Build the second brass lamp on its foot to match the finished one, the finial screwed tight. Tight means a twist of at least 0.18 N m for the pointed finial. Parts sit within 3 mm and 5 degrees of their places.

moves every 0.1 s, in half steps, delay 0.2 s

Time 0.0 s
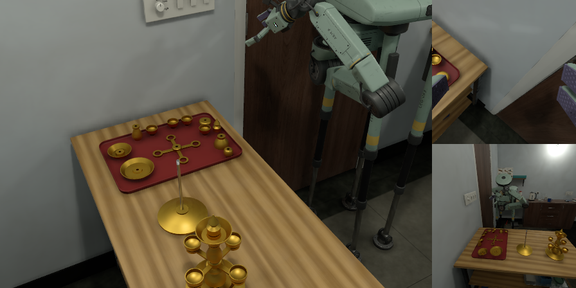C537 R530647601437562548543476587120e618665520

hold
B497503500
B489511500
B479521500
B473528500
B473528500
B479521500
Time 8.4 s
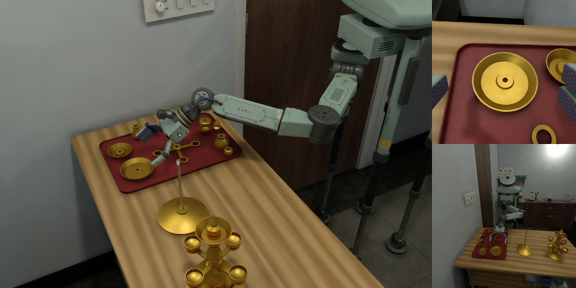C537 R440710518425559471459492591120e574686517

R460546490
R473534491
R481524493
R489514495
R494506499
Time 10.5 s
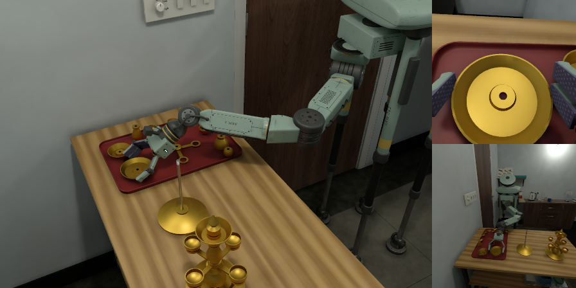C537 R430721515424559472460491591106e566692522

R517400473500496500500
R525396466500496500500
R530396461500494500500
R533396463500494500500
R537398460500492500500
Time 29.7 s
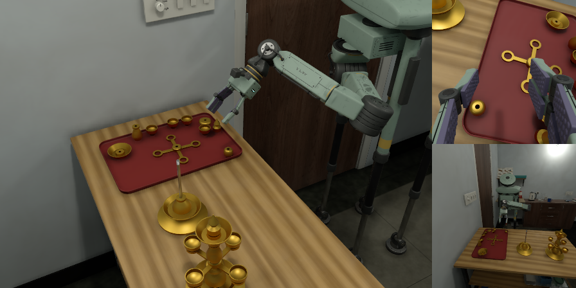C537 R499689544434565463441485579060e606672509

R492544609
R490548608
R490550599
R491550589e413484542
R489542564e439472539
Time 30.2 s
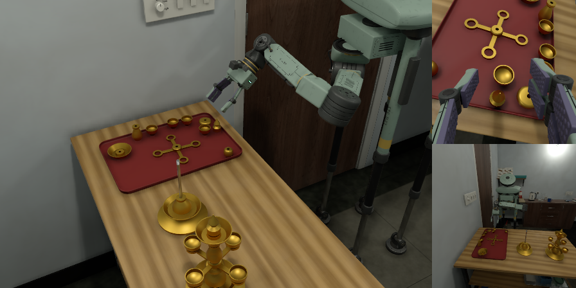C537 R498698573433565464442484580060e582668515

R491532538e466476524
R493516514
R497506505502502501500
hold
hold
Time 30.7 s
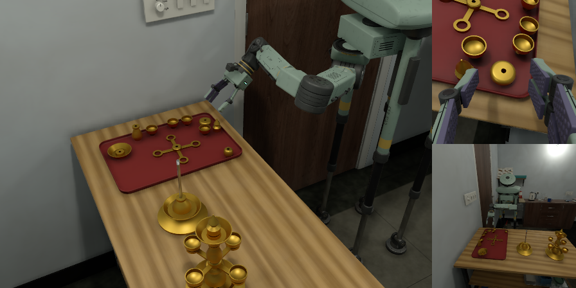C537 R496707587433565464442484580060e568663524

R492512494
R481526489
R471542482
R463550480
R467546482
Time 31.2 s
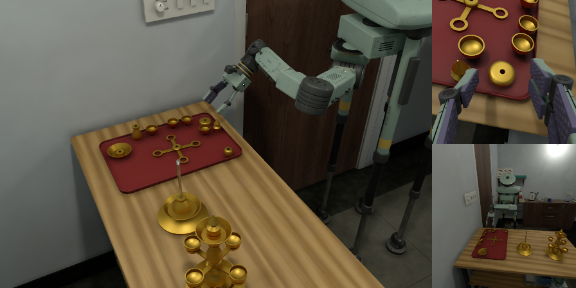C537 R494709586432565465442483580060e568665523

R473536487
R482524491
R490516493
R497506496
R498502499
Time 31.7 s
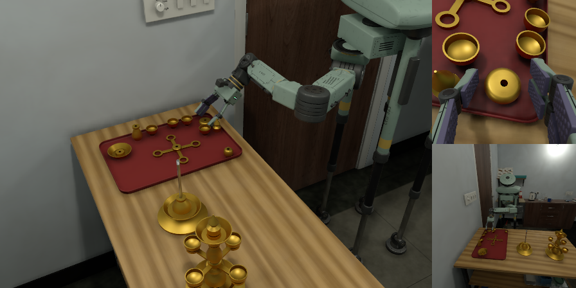C537 R487720582433565465442483580060e567671522

hold
R500500500500500500473
hold
hold
hold
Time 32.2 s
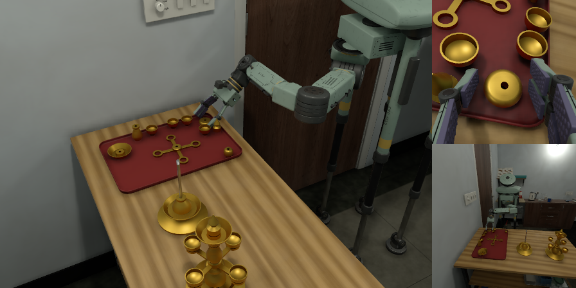C537 R486721582432565465442483580060e567671522

hold
hold
hold
hold
hold
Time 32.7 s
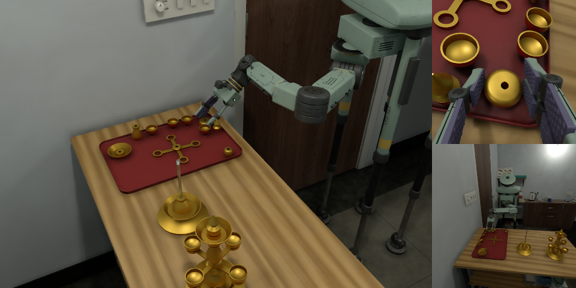C537 R486721582432565465442483580046e567671522

hold
R500484500
R500464500
R498438495
R498418486
R497410465
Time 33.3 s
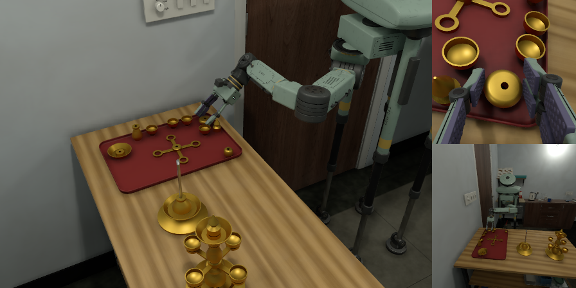C537 R486718582433565465442483580045e568670522

R496408445
R493420428
R491428413499498502500
R491440404e566488478
R491446403500496500500
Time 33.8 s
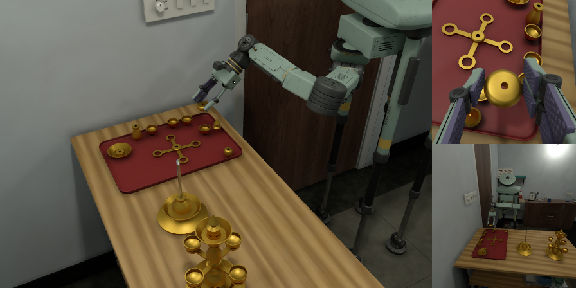C537 R485696571433565465442483580045e578662519

R494444402500496500500
R495442404500494500500
R495442404499494502500
R493446403499492502500
R492452401
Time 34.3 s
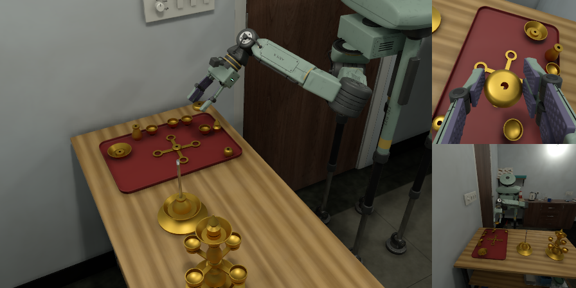C537 R483682547434566463440483578045e593660514

R490460395500494500500
R489468395
R487476394497496501500
R486480391497496501500
R485484393499496502500
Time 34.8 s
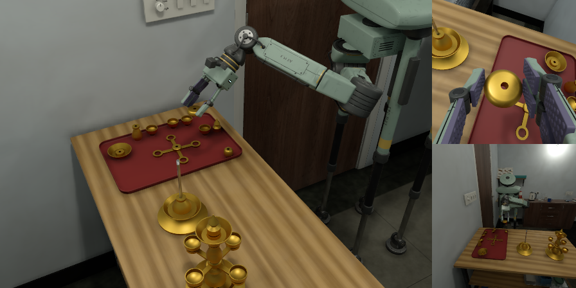C537 R480670521436566460436483575045e599660513

R483486392
R483488392
R483490392497498501500
R484492395
R484496399
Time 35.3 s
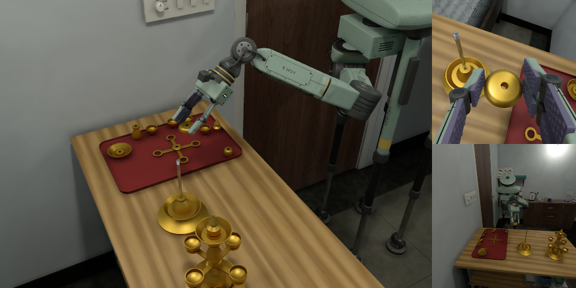C537 R476666492437566459434483574045e598662512

R484498408499498502500
R487504434
R490506460
R496504485
R499500497
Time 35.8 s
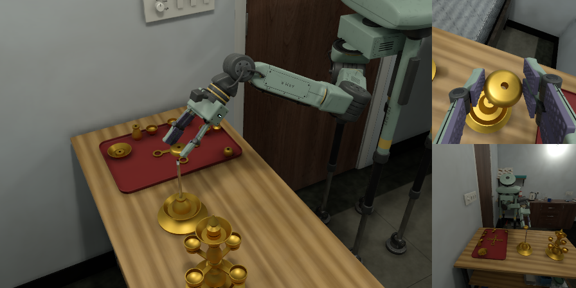C537 R472666468437565458433483573045e591663514

hold
hold
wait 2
R499498502
hold
hold
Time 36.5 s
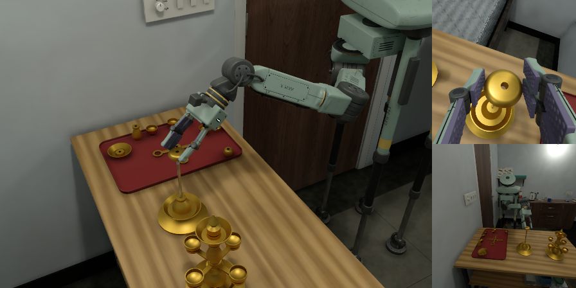C537 R472667466437565457433483573045e590664514

hold
R500502500
R500506500499500497500
R500510500
R500510500
R500512500
R500512500
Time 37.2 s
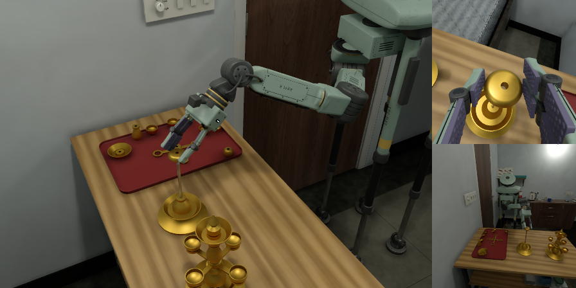C537 R471668466438565457433484573045e590664514

R500512500
R500514500
R500512500
R502510501
R502508501
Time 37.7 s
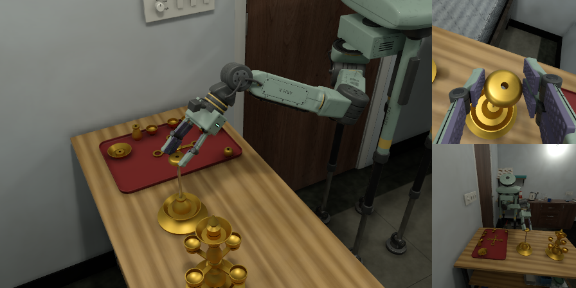C537 R471671466438565457433484573045e590666513

R500506500
hold
hold
hold
R502516501
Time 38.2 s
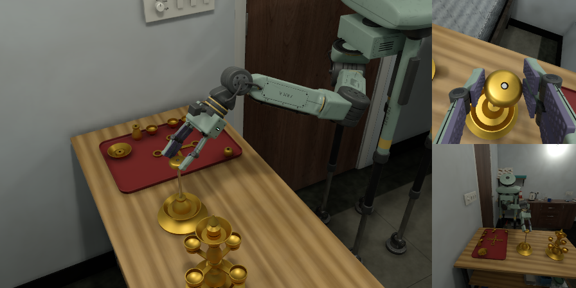C537 R471673466438566457433484573045e591667513

R502536501
R500562500
R500580500
R500590500
R500588500
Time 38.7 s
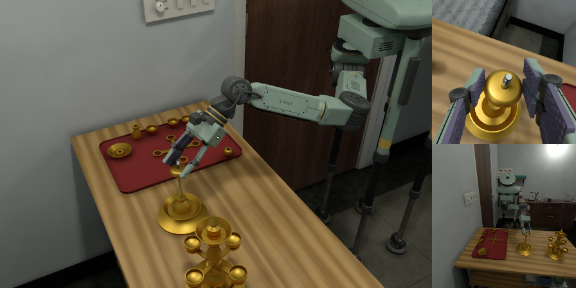C537 R471683466438565457433484573045e592671512

R500572500
R502554501
R502532501
R502520501500500500515
R500508500
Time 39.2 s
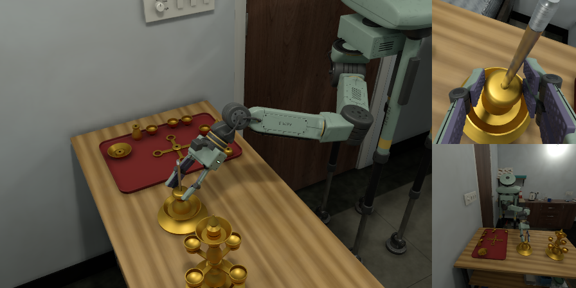C537 R471701466438565457433484573045e596681510

hold
hold
hold
hold
R508488506
R517476515
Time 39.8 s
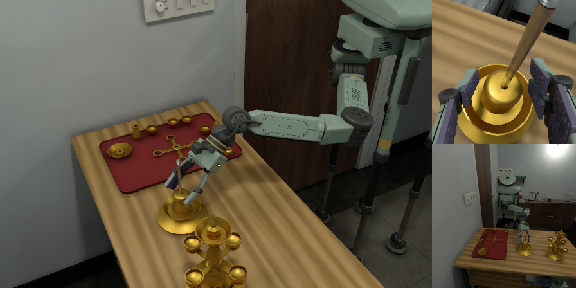C537 R471703466438565457433484573060e596683510

R526466528501506498500
R529468545502512496485
R532474571503520495500
R534480592504528495500
R525492605504534495500
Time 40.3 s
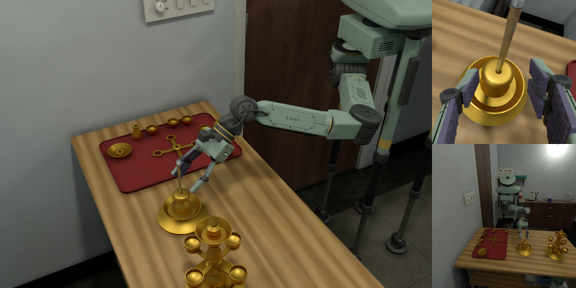C537 R477696473436566461437485576056e601680509

R511504610504538495500
R495516611504540495500
R487522609503538499500
R482524611502538501500
R483526609503538504500
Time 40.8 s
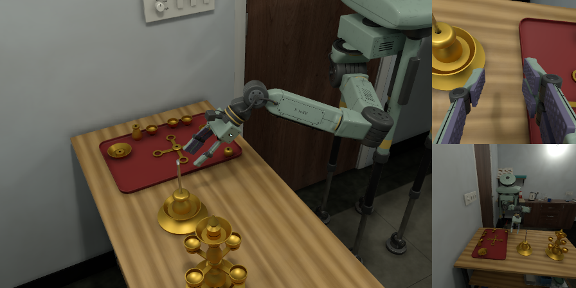C537 R481696500430569483463484591045e610682508

R483524609502538505500
R484524608501536507500
R484524603500534509500
R483524591502530510500
R485522564501522507500
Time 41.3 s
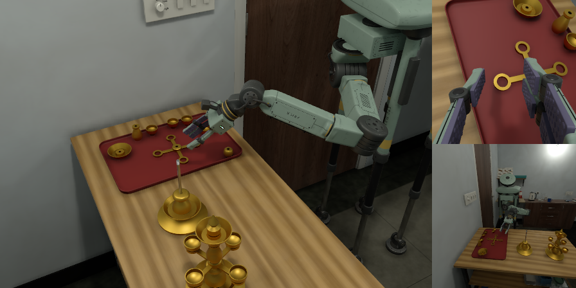C537 R477702528425566507494483598045e607690508

R487518540500514504500
R494510517
hold
R500500500
hold
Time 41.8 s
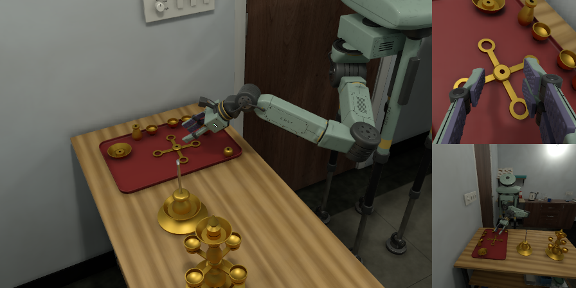C537 R474707540424562518509483598045e604696509

R497502501
R490512502
R480524504
R468540507
R458552509
R463548509
R471538506
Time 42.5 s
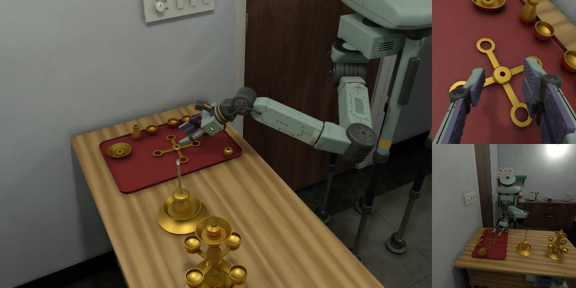C537 R470711541424563518509483598045e601698510

R480522504
R488516503
hold
hold
hold
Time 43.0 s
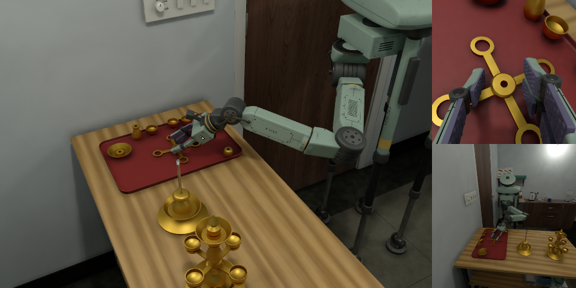C537 R463720543424563518509483598045e595702511

R500500500500500500473
hold
hold
hold
hold
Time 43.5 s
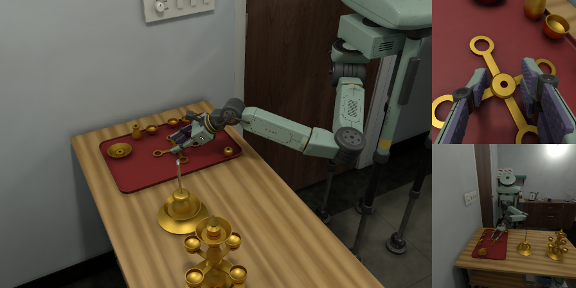C537 R463721543424563518509483598037e595702511

hold
hold
hold
hold
hold
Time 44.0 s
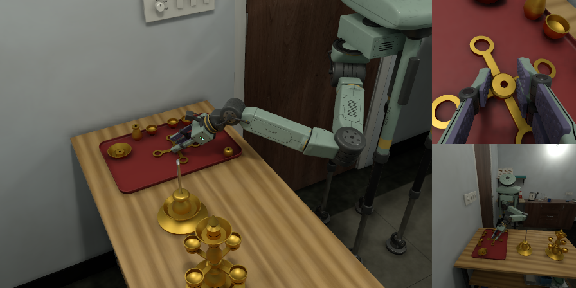C537 R463721543424563518509483598030e595702511

R500482500
R499464497501498498500
R502444483503492495500
R507432468503482488500
R508420451503474484500
R508414446504470482500
R506416441504466482500
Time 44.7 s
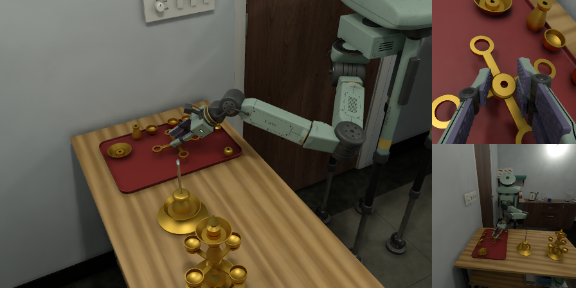C537 R463711539426566514502481598030e593695511

R506416441503466484500
R505412438501464485500
R505414438500464487500
R503410435499462488500
R503414435498464490500
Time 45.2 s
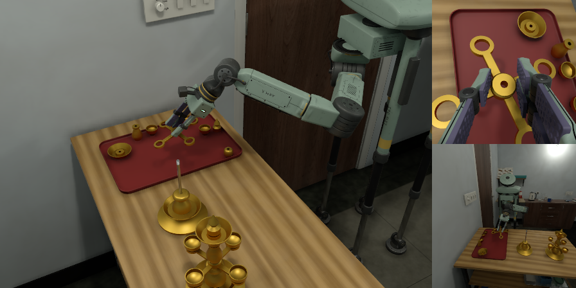C537 R465690525436577496471480594030e588674512

R502416432497464492500
R501422429497462492500
R502438432496460494500
R502456436495462497500
R504470437492462498500
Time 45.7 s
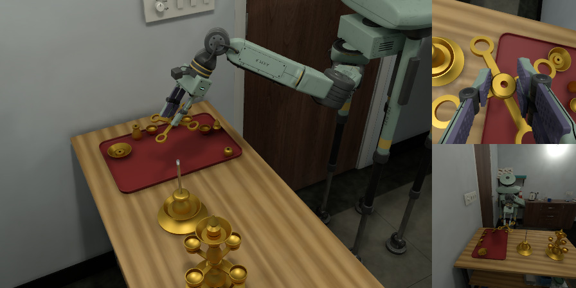C537 R465668507448582476440485579030e579655520

R505480443492462498500
R508490446491462500500
R510496447490464502500
R509500449489464504500
R510500452487464505500
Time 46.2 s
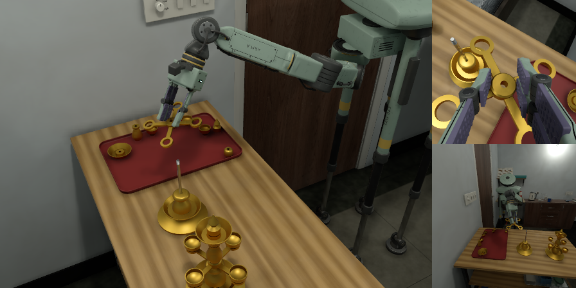C537 R466661492462581456417490554030e572647528

R511504454487464505500
R513506451486464506500
R511508454485466508500
R511510454484468510500
R511512459486470511500
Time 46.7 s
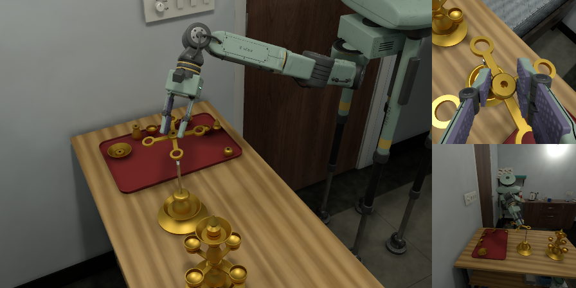C537 R469662479476574438404490526030e567647531

R512514461486472511500
R509514471488480507500
R506514483491488505500
hold
R501502498
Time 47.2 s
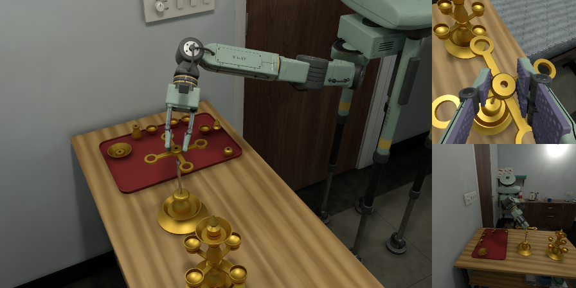C537 R471665468488564424401484503030e565649532

hold
hold
R500504500
R503510499
R503512499
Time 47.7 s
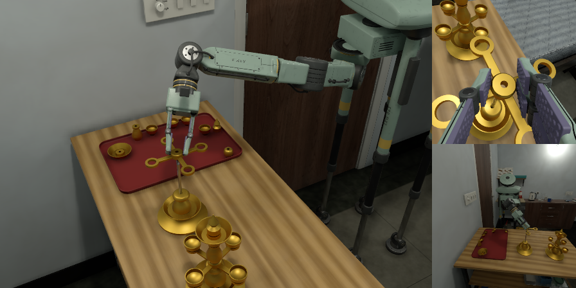C537 R472666467489563423401483501030e565650531

R502510501
R499508502
R500510500
R500512500
R502512501
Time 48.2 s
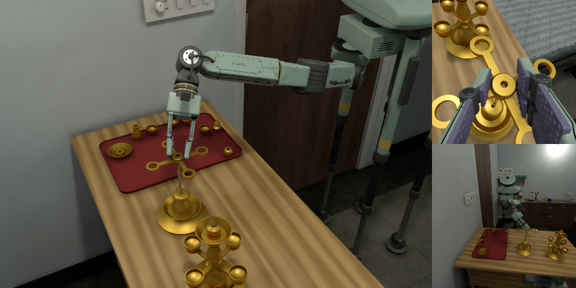C537 R472670467489563423401483501030e566651530

R501510503
R500510500
R500508500
R500506500
hold
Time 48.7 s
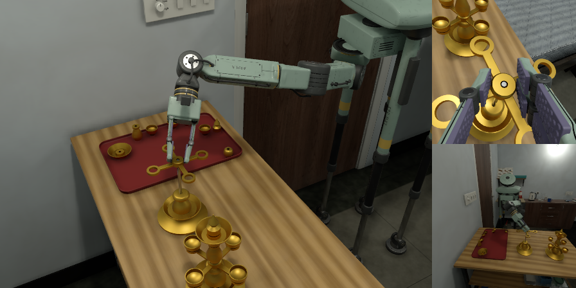C537 R472673467489563423401483501030e566652529

hold
hold
R502512501
R502530501
R500556500
R499568502
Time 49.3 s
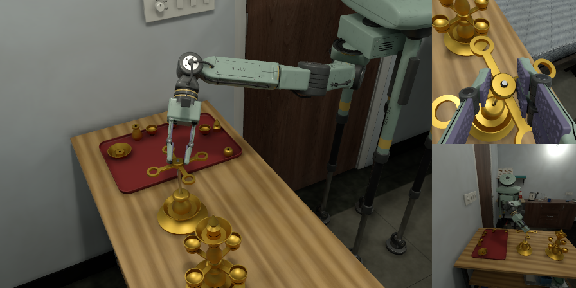C537 R472674467488563423402483501030e567653528

R499576502
R500576500
R500560500
R502540501
R502524501
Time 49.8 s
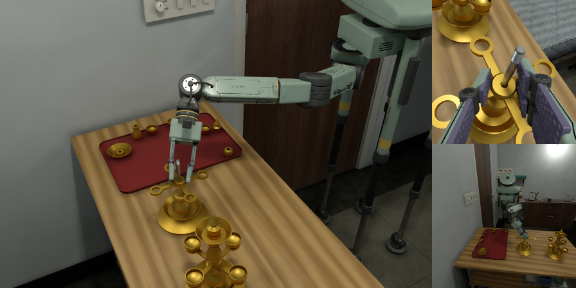C537 R472692467489562423401483501030e568660524

R500516500500500500516
hold
hold
hold
hold
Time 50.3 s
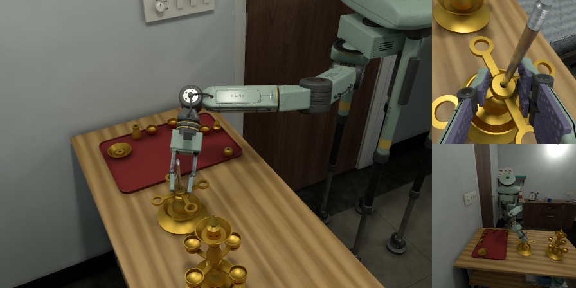C537 R472699467489562423401483501036e569663523

hold
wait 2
R502488510
R503476521500502500500
R501466540503506499500
R496464554504514495500
